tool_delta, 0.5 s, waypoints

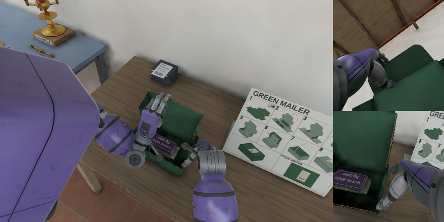R 146 705 366, -33 93 14, 60 9 79, 96, tips 17 -13 122, 23 96 127, 6 106 125, -10 40 66. L 31 531 481, 47 -12 87, 6 99 11, 50, tips 15 -16 125, 24 -84 124, 6 -78 126, -10 -41 66. Base. Camera 788, 5 77 64, 100 -6 0

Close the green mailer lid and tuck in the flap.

R497500510497499499489t495506501i501501499m500501501r500500500 L502494496498500500495t500500500i499510501m501501500r500500501 B500500500
